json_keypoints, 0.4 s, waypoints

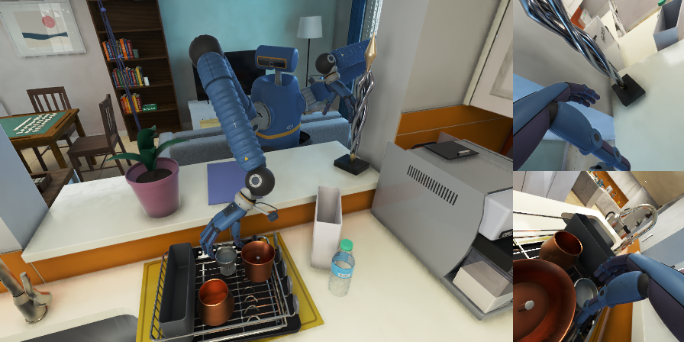R 549 -792 135, -4 -12 -99, -29 -95 12, 81, tips 15 -6 141, 23 89 142, 6 90 142, -10 90 137. L 435 -61 329, 0 0 -100, -100 0 0, 116, tips 15 27 139, 23 -111 142, 6 -111 142, -10 -112 137. Camera 1040 -1094 755, -64 56 -52, 68 73 -4
{"right": {"points": [553.3, -777.6, 254.2, 563.1, -743.8, 128.8, 534.1, -839.6, 141.3], "thumb": [14.9, -6.5, 141.4], "index": [23.2, 89.4, 142.3], "middle": [5.9, 89.6, 142.2], "ring": [-10.3, 89.7, 137.4]}, "left": {"points": [435.3, -60.8, 449.0, 366.8, -60.9, 329.2, 503.0, -60.8, 328.8], "thumb": [15.1, 26.9, 138.8], "index": [23.0, -110.9, 142.2], "middle": [6.0, -110.9, 142.1], "ring": [-10.5, -111.5, 137.4]}}

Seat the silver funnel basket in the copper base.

{"right": {"points": [553.9, -781.6, 231.6, 564.1, -747.3, 106.3, 534.8, -843.8, 118.7], "thumb": [15.0, -7.2, 141.4], "index": [23.1, 89.6, 142.3], "middle": [5.8, 89.1, 142.2], "ring": [-10.3, 89.9, 137.5]}, "left": {"points": [434.6, -62.8, 449.4, 366.3, -62.9, 329.5, 502.5, -62.8, 329.3]}}
